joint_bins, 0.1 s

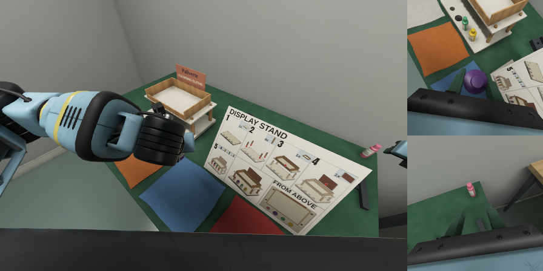R joints 93 94 -90 99 -138 50 -106, 451 -698 960, 51 -51 -69, -71 -70 0, 48. L joints 113 28 -92 133 58 -102 110, 425 94 1028, 58 9 -81, 14 -99 -1, 42. Torso joints 457. Base. Camera 161 2 1372, 67 1 -74, 2 -100 0

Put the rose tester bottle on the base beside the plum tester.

126 119 127 113 130 122 125 111 128 128 128 128 128 128 128 65 128 128 128 128
